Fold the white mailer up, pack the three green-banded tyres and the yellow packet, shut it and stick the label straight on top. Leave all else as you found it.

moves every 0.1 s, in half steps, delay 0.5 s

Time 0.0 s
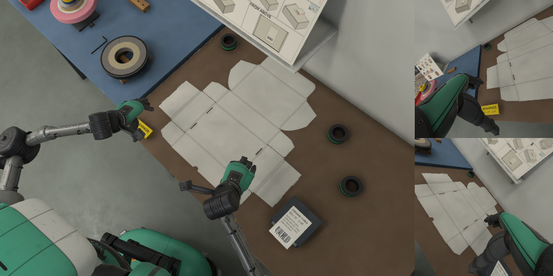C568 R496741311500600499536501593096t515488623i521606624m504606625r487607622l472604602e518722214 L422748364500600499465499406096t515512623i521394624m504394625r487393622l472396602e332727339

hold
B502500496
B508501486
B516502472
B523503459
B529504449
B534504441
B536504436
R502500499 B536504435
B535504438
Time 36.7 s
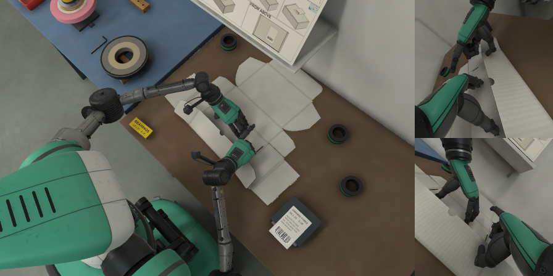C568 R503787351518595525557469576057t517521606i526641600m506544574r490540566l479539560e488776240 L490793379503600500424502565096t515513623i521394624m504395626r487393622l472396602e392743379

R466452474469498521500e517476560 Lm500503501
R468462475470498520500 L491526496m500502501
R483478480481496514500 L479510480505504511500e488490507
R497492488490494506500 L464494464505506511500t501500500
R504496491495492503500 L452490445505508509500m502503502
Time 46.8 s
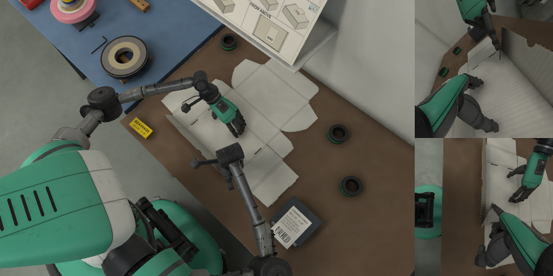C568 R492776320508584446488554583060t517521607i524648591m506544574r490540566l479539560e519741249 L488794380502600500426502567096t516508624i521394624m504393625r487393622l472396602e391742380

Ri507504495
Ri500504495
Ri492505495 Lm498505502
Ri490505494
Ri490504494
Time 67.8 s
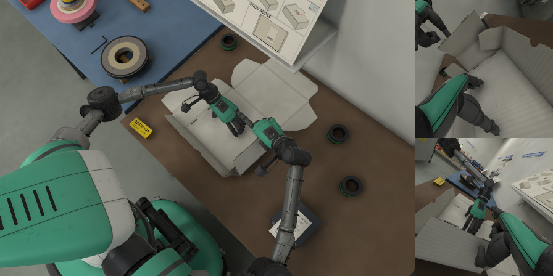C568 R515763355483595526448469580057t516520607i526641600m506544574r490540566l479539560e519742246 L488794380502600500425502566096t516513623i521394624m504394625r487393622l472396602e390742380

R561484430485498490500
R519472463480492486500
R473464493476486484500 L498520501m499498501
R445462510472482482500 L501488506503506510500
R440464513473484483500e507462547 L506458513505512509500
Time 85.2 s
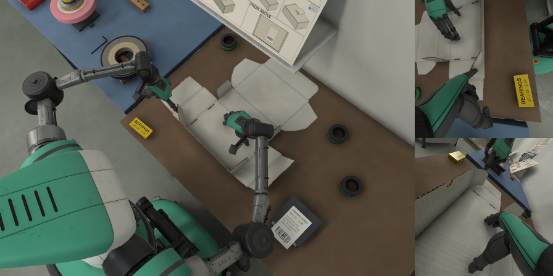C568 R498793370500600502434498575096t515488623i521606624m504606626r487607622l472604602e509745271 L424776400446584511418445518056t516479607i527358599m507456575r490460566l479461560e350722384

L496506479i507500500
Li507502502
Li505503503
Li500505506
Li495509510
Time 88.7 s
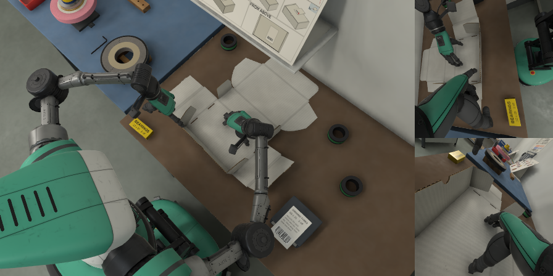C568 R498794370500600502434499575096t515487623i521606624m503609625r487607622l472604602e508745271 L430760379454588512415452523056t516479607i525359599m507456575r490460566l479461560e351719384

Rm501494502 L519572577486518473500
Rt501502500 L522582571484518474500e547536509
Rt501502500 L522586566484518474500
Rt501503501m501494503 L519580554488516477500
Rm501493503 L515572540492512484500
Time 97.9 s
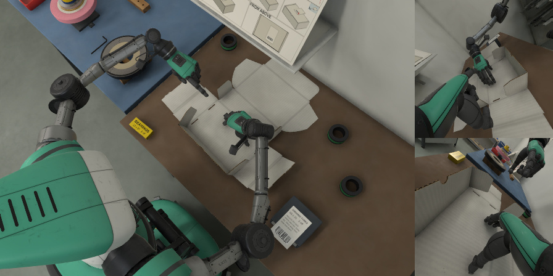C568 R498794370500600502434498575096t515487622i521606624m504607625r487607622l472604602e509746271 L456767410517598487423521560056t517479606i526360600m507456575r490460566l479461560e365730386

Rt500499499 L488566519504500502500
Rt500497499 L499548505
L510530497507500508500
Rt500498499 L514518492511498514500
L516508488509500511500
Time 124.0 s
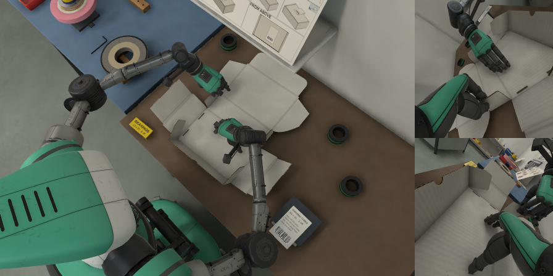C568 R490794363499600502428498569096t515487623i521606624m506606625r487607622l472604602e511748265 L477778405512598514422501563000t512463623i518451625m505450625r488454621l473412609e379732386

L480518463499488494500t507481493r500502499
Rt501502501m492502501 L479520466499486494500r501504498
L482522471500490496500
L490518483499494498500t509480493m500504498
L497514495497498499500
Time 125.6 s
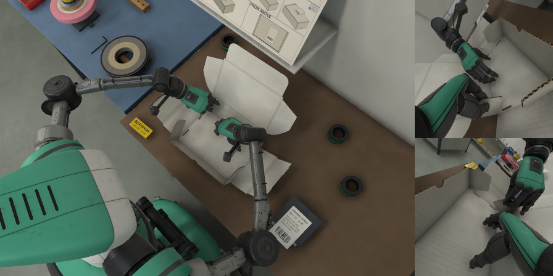C568 R491789362501600500426501568085t515497625i521594626m503599626r487599622l472599605e512745266 L468778389517595525416501554000t513464624i518451625m504452625r488452621l472411609e359730385

R557440444
R565448444l501499501
R574466445502502503500e516482446
R582486446504502507500l501500500e512490439
R587504447508502509500l500501500e504500441
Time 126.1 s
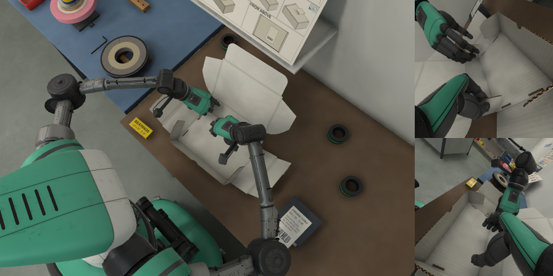C568 R490766351502600499426502567071t516503625i521589625m504590625r487590622l472592608e518737258 L468779389508595530415491551000t514464624i518451625m504452625r488453621l472411609e362730385

R591514449509502511500e499504444
R591520449508504509500
R590522448508504509500
R590520448509502511500
R591522449511502510500
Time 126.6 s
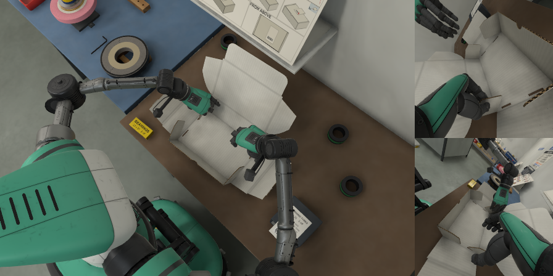C568 R509754337500600501427499568070t516504625i521589625m504590626r487590622l473590609e523732244 L468779389508595530415491551000t514464624i518451625m504452625r488453621l472411609e362730385

R585532451512502512500
R576544452514502515500
R560562456519502519500
R543576467521502520500
R514588489520500518500e489534516
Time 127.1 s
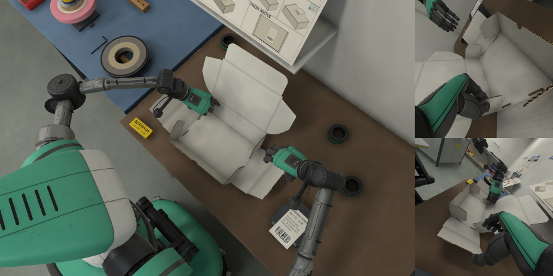C568 R533759323490599510429485569070t516504625i521589625m504590626r487590622l473592608e523733232 L468779389508595530415491551000t514464624i518451625m504452625r488453621l472411609e362730385

R489590509518500517500e487536522
R485558514509500511500
R494520506 Lt509481493m500503499r500503498
hold
hold
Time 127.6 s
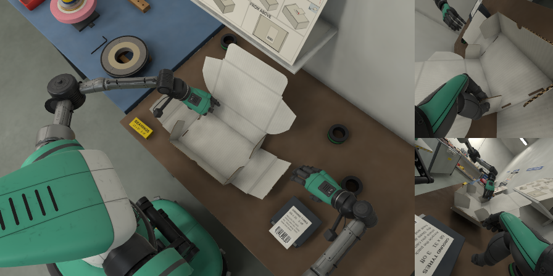C568 R551772312475593526435463566070t516504625i521589625m504590626r487590622l473592608e521739231 L468779389508595530415491551000t514464624i518451625m504452625r488453621l472411609e362730385

hold
hold
hold
R500498500
hold
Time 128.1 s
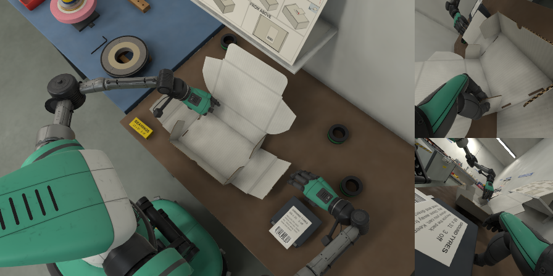C568 R549784313467588533438453563070t516504625i521589625m504590626r487590622l473592608e519744234 L468779389508595530415491551000t515464624i518451625m504452625r487453621l472411609e362730385

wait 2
R494498506 L490514492502498499500t506481493
R487494513 L483520484503496498500
R483494515500498500500 L481524484503496498500
R483494515 L483526487503498498500
R484494517 L487528489503500498500
R484490517 L490526492502500496500
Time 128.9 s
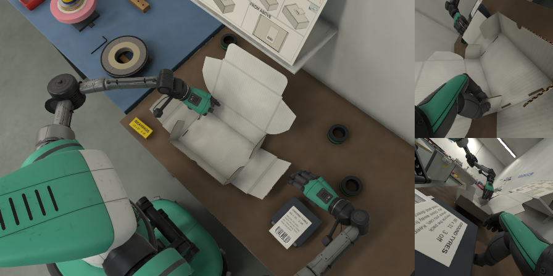C568 R549784313467588533438453563070t516504625i521589625m504590626r487590622l473592608e519744234 L468779389508595530415491551000t515464624i518452625m504452625r487453621l472411609e362730385

R471474525500498500500 L495520496t504481493r501500500
R454458532500496500500
R438446533500496500500
R424444530500496500500e500494472 Lt501481493m500502499
R413452527499496498500e500492472 Lr499499501
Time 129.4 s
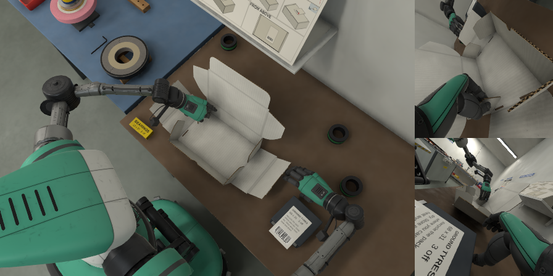C568 R545783317467588533438453562070t516504625i521589625m504589626r487590622l473592608e518744234 L465783385510593534414491550000t517464624i518452625m504452625r488454620l472411609e357730384

R406464527499496498500m501500499e499496479
R403480529496496498500
R403496533495498496500
R411518542493498492500i500501500m500501500 Lt501482493r500501500
R428536546493500492500
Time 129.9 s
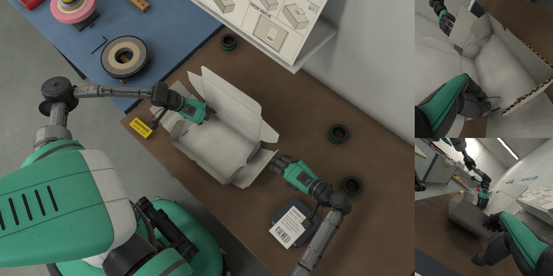C568 R531771324466589532436454561070t516504625i521589625m504589626r487590622l473592608e518744230 L464784384512593535414492550000t517464624i518451625m504452625r489454620l472411609e356731384

R459528532495500496500i500502500
R487510513499500498500 Lt500482493r500501500
R499502503
Ri500503500
R499504503
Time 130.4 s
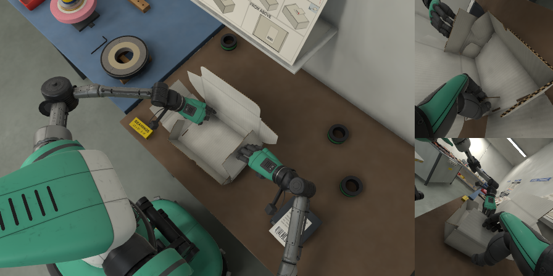C568 R506768332470592527432460561070t516504625i521588625m505589625r487590622l473592608e518745228 L464784384512593535413492550000t517464624i518451625m504452625r488454621l472411609e356731384

R495510503498500497500
R491518505497502495500 Lt499482493m500501499r501501499
R488522507495502496500i501503500
R487522506496502498500m500500501
R490516503496502498500i501500500
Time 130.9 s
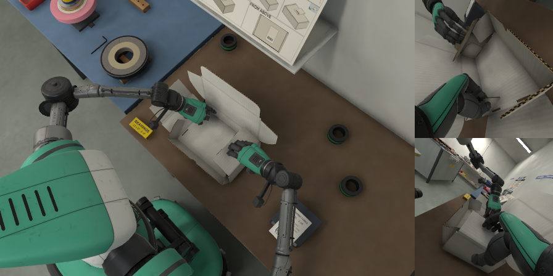C568 R500771336472593525431462562070t516504625i521588625m504590625r487590622l473592608e517746231 L464784384512593535413492550000t516464624i518451625m504452625r487454621l472411609e356731384

R494516501i500499500
Ri500498500m500503503
Rm500504503
hold
Rm500505503 Lt498482493
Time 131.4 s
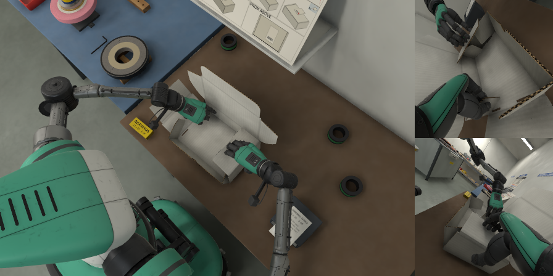C568 R499774337474593525432464563070t516504625i521591625m504587624r487590622l473592608e517747231 L464784384512593535413492550000t516464624i518451625m504452624r488454621l472411609e356731384

Rm500506503
hold
hold
Rm501507502
hold
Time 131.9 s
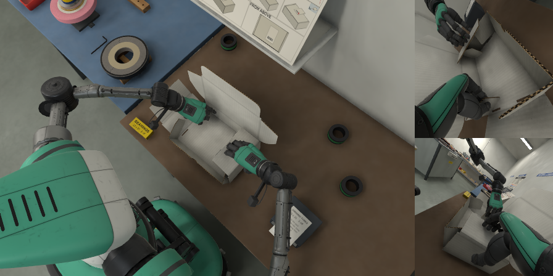C568 R498774337474593525432464564069t516504625i521590625m504587624r487590622l473592608e517747231 L464784384512593535413492549000t516464624i518451625m504452624r488454621l472411609e356731384

R498514497495500499500t499495500i500505500m501513502r500505500l500504498
R502506485497506502500t499490500i500510500m501521501r500510500l500508496
R499498475497516507500t500489499i499508500m501521499r500510500l500509496e501486455
R489494474496526509500i500506500m500515498r500507500e500480442
R479498473495532510500t500497500i500503500m500506498 Le501494502
R474500476496534512500m499496500
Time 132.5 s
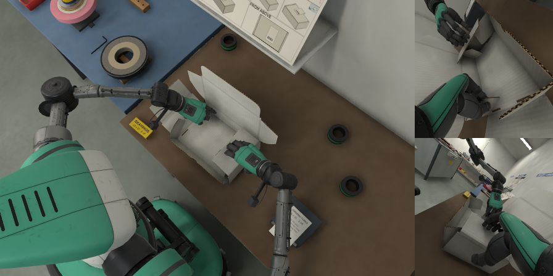C568 R499774336474593526432464564070t516504625i521590625m504589625r487590622l473592608e517747230 L464784384512593535413492549000t515464624i518451625m504452625r488454621l472411609e356731384

R473502479496534512500m499490500
R471502480498534515500m500490501
R471504483499534517500m500493500
R472504484499534517500m500495501
R473504486499532517500
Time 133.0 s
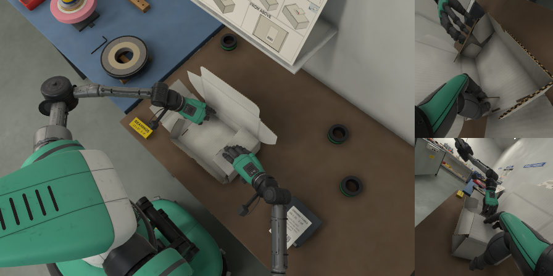C568 R495773329473592529453461579096t515492624i521602625m504612624r487602622l472601604e516742215 L464784384512593535413492550000t516464624i518451625m504452624r488454621l472411609e356730384

R476506491500532516500m500496501
R481506495503528512500
R489504497501516506500m501496500
R497502499499504503500 Lt497482493i501513494
R501502502
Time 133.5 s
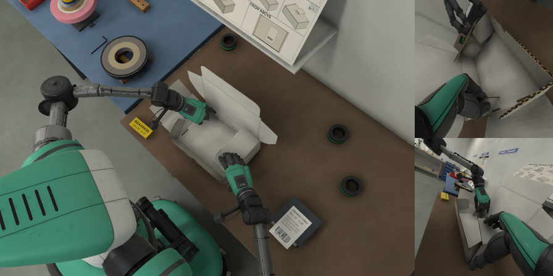C568 R488773325470588536484458589095t515492624i521602625m504603625r487602622l472601604e514736205 L464784384512593535413492550000t515464624i518451625m504452624r488454621l472411609e356730384

Rm501497501 Li502514494
Rm500497501
R498504504498504501500t500505500i500496500m500494500r500497500l500497502
R489506509500516504500t500510500i500490500m500489500r500491500l500492504 Lt498483494i500512495
R483506510503524505500t500511500i500489500m499488500r500489500l500491504
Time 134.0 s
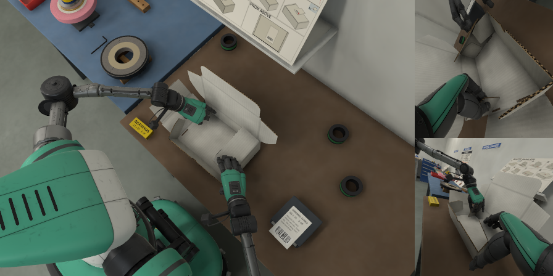C568 R485774324470585543502456590094t515492624i521602625m504601625r487602622l472601604e512733200 L464784384512593535413492550000t515464624i517451625m504452625r488454621l472411609e356730384

R485506509505526504500t500511500i500490500m500487501r500489500l500491503 Li498511496
R490506506507522500500t500511500i500489500m500487501r500489500l500490502 Lt497482493i497509496
R496506505506514499500t500505500i500490500m500487500r500490500
R500508507506506499500t500504500i500496500m500488500r500496500l500494500 Li499511496
R502508508503502498500t500503500i500496500m500489500r500496500
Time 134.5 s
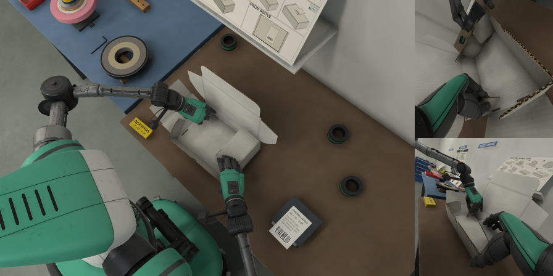C568 R483774325472584546509455589081t515499625i521594626m504598625r487596622l472596607e511735200 L464784384512593535413492549000t516464624i522451625m504452624r488454621l472411609e356730384

R504508507501500495500t500499500i500497500m500495500
R506508510500500493500m500495500
R507510512499500491500m500495500
R510512513497498490500t499500500m500495500e508502514
R510510513495498489500t499504500i500498500m500499500r500498500l500498500e514498515
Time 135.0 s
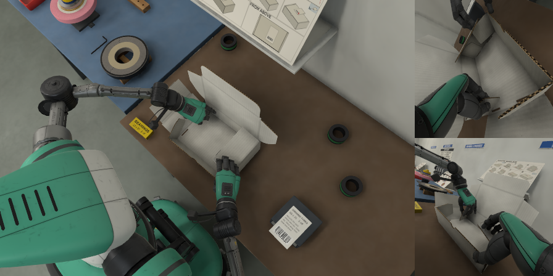C568 R482773327479580556520448583061t515510625i521583626m504588625r487582622l473583609e504746198 L464784384512593535413492549000t515464624i522451625m504452624r488454621l472411609e356730384

R509508511494498487500t500518499i500491499m500497500r500497500l500497500
R509510511492496486500t501530495i499485497m500494499
R508510514486496485500t502528495i499486498
R507512512484498482500t500517496i500488498m500491499r500496499l500499500
R504514507485498479500t498500501i500493500m500493500r500497499l500493500
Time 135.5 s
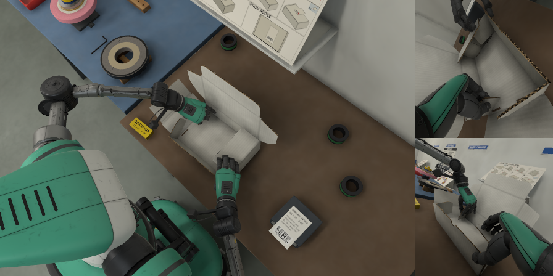C568 R483775330485581556515446583059t516508625i521580626m504582625r487580622l473582609e504749199 L464784384512593535413492549000t515464624i522451625m504452624r488454621l472411609e356730384

R502514503486500481500t498491503i500499501m500497501r500499500l500490500 Lt499482494m500501500
R501510502491500489500t498489503i500503501
R501504502t499492501
Rr500499500
R501502502500500500500t500497500l500499500
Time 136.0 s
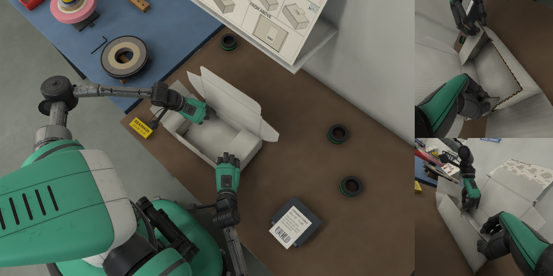C568 R485778332496588547505453588019t517535621i521565624m504574624r487576621l472578609e507749205 L464785384512593535413492549000t515464624i523451625m504452624r488454621l472411609e356730384

Rt500497500i500501500m500501500
hold
Rt499498500i500501500
hold
R503502498497498499500t499497501i500503501m500502501r500501500l500502501
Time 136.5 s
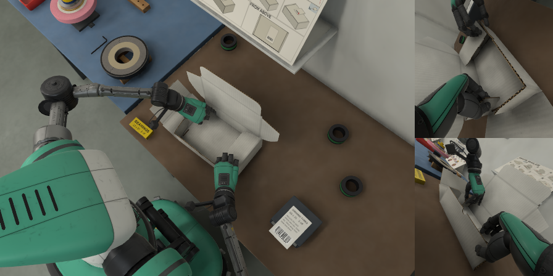C568 R486779332503590543502457590031t515523624i521567625m504573625r487575622l472569609e508750208 L464785384512593535413492549000t515464624i523451625m504452625r488454621l472411609e356730384

R510506494493496497500t499489502i500514503m500511502r500509501l500510501
R515508491490492495500t500481501i500525501m500521501r500519501l499525498
R517506490487488494500t500479500i500527499r501515501l500524497
R516504492487484494500t500483499i500518498m499516499r500518499l501517496
R517504497487482494500m499512498r500510499l501508496
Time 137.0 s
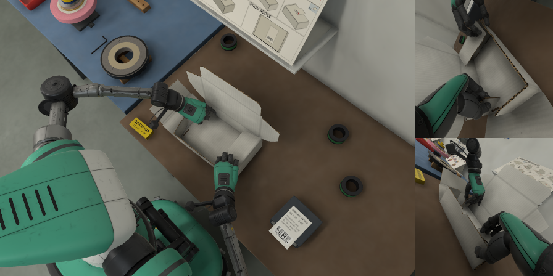C568 R486779332503590543501457590036t516520624i521568625m504574625r487575622l472568609e508750208 L464785384512593535413492549000t515464624i523451625m504452625r488454621l472411609e356730384

R517502501489478493500m499510498r500508498l500505498
R519500507491474496500r500502499
R520498509493472500500m500499500r500500499l500501500
R521498511496470500500m500495501r500499500l500501500
R516498511496474500500
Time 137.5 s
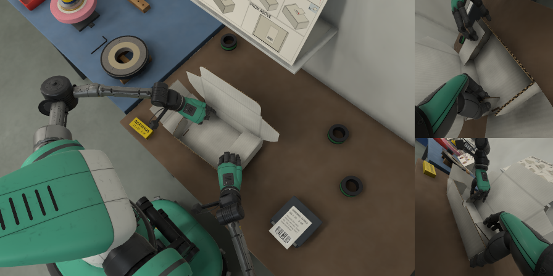C568 R490781329504594535489466593089t515495625i521599626m504599626r488598623l472596607e512744208 L464785384512593535413492549000t516464624i523450625m504452625r488454621l472411609e356730384

hold
R502500503m500498501 Lt499482493i497512495
hold
R502502499500500500500
Li499514494
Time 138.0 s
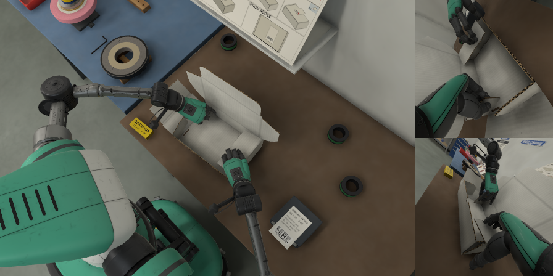C568 R494781331499596529465473590094t515493625i521601625m504603625r488601621l472600605e516739213 L464785384512593535413492549000t516464624i523450625m504452625r488454621l472411609e356730384

Rm501498500
hold
hold
Rm500498500 Li497512494
R503502501498496501500t500502500i500496500m500496500r500496500l500497502 Lt499483494i497511495
R510502505498484501500t500504500i500495500m500495500r500494500l500495502 Lt499485495
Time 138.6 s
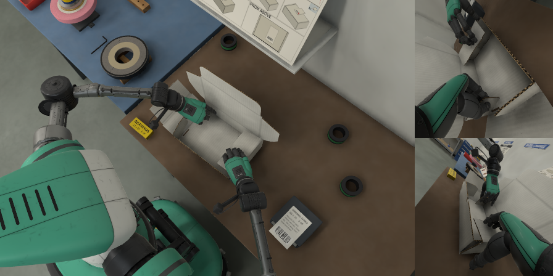C568 R495780331497596528462473588093t515493625i521601625m504601625r488601621l472600605e517739214 L464785384512593535413492549000t515464624i522450625m504452625r488454621l472411609e356730384

R518500510498472504500i500495500m500495500r500494500l500496502 Lt499487496i499511496m501500500r499500500
R521500515496466505500t500503499i500500501m499500500r500494500 Lt498488496
R518500517493464504500t500503499i500501500m499501500r500494500l500496502 L501502502t498489496
R513500518490464503500t500504500r500494500l500497501 L502502503i498509496
R509500518490466503500t500506500i500501500r500500501l500496502 Lt497489496m500503498
R505502516492474502500t500507500i500501500l500496501 L502502503
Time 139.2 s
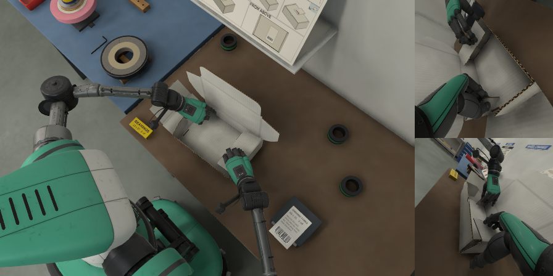C568 R495781332496596528458473587089t515495625i521598625m504600625r488597621l472596606e517739216 L464785384512593535413492549000t515464624i521450625m504451625r488454621l472411609e356730384

R503504512495482499500l501493501
R498506508495490496500t500506500l500496500 Li499505498m500501500
R497504507495496496500t500506500r500501500l500500499
R495506503495498496500t500505500l499503498
R493506504495500496500t500505500l499504498
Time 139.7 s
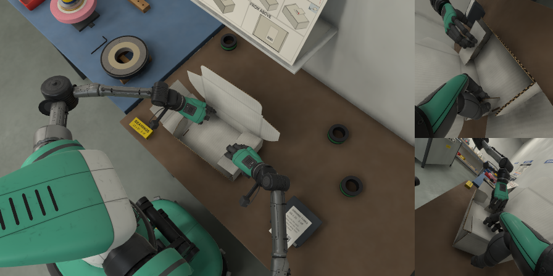C568 R499780336484597519433475570083t515501624i521599625m504599625r488590621l472592608e519743229 L464784385511593535413492549000t515466624i522452625m505452625r487454621l472411609e356730384

R490508503494500494500l499504498
R490510503494500494500t500504500l499504498
R491514501493500492500t500503500l499508498
R492518498492500491500
R491522494489500490500t500501500i500497501m500498501l499510497
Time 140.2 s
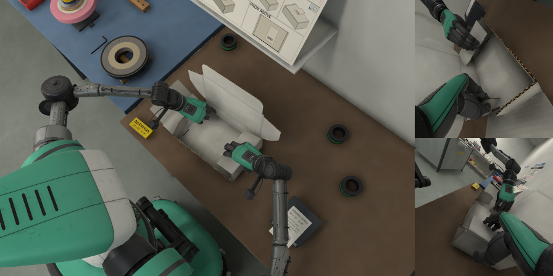C568 R499781337485598513426480564074t515511624i521599625m504599625r488593622l474582611e519744236 L464784385511593535413492549000t514466624i521453625m504453624r487454621l472411609e356730384

R493526488488500488500t501505500i500493502m500497501e504492502
R494528487487500489500e504492502 L502504503
R498522489489500490500t501507500i500494501m501498500 Lt499488497
R499518491490500492500t501507499i500493501
R501520490490500492500t502507499i500492501m500498499l501498501
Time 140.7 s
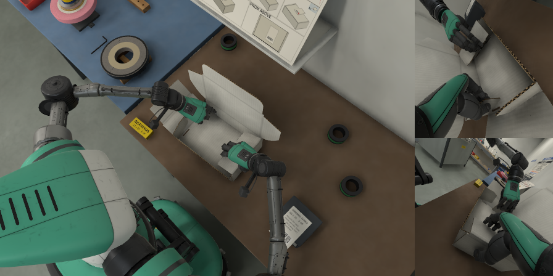C568 R497783338491599509425487565071t515514624i521600625m504600625r488594622l473588610e519743238 L464784385511593535413492549000t514466624i521452625m504453624r487454621l472411609e357730384

R501522490490498492500t502504500i501493502m500499500l501498501
R505520492491500494500 Lt500487496i499503499m500502499r501502499
R508522493t501506500i500493502
R510520494496500498500t501509499i500491501m500499500r500499500
R509520492t500511499
